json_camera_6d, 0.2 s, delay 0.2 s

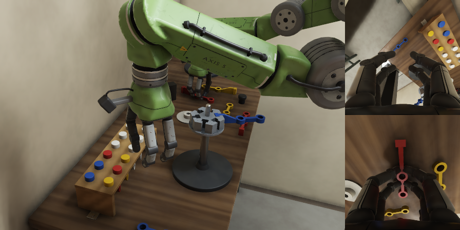R 99 -79 1340, -3 85 53, 57 -42 71, 2, tips 18 -10 146, 18 8 146, -18 9 146, -18 -9 146. L -43 68 669, -3 85 53, -46 -48 75, 30, tips 18 23 146, 18 -23 147, -18 -23 147, -18 23 147. Base. Camera 647, 3 -85 -52
{"right": {"position": [0.099, -0.079, 1.340], "rotation": [-0.821, -0.325, 0.470, 0.570, -0.417, 0.708], "gripper": 0.002, "thumb": [0.018, -0.010, 0.146], "index": [0.018, 0.008, 0.146], "middle": [-0.018, 0.009, 0.146], "ring": [-0.018, -0.009, 0.146]}, "left": {"position": [-0.043, 0.068, 0.669], "rotation": [-0.888, 0.216, -0.406, -0.459, -0.480, 0.748], "gripper": 0.030, "thumb": [0.018, 0.023, 0.146], "index": [0.018, -0.023, 0.147], "middle": [-0.018, -0.023, 0.147], "ring": [-0.018, 0.023, 0.147]}, "base": [0.000, 0.000, 0.000]}

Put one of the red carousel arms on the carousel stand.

{"right": {"position": [0.099, -0.094, 1.312], "rotation": [-0.798, -0.331, 0.504, 0.603, -0.399, 0.691], "gripper": 0.000, "thumb": [0.018, 0.006, 0.138], "index": [0.018, -0.015, 0.134], "middle": [-0.018, -0.013, 0.134], "ring": [-0.018, 0.012, 0.135]}, "left": {"position": [-0.043, 0.068, 0.668], "rotation": [-0.888, 0.216, -0.406, -0.459, -0.480, 0.748], "gripper": 0.030, "thumb": [0.018, 0.023, 0.146], "index": [0.018, -0.023, 0.146], "middle": [-0.018, -0.023, 0.146], "ring": [-0.018, 0.023, 0.146]}, "base": [0.000, 0.000, 0.000]}
